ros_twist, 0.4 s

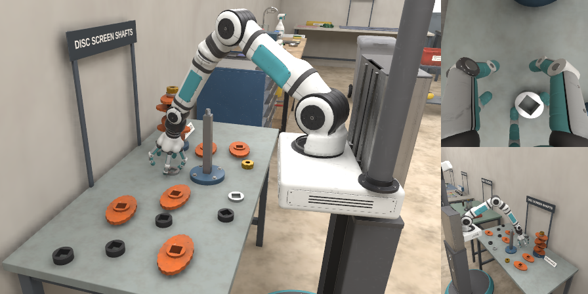R 603 -333 33, 28 -23 -93, -71 60 -36, 97, tips 0 -53 147, 50 -16 147, 35 47 147, -34 47 147, -50 -16 147. Base. Camera 215 965 703, 11 -91 -41, -99 -14 2

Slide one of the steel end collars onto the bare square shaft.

twist: {linear: {x: -0.041, y: 0.006, z: 0.167}, angular: {x: 0.14, y: -0.02, z: -0.54}}
gripper: {position: 0.084}
thumb: {thumb_x: 0.000, thumb_y: 0.000, thumb_z: 0.000}
index: {index_x: 0.000, index_y: 0.000, index_z: 0.000}
middle: {middle_x: -0.008, middle_y: -0.009, middle_z: -0.002}
ring: {ring_x: 0.007, ring_y: -0.009, ring_z: -0.003}
little: {little_x: 0.000, little_y: 0.000, little_z: 0.000}
cmd_vel: {linear: {x: 0.000, y: 0.000}, angular: {z: 0.000}}
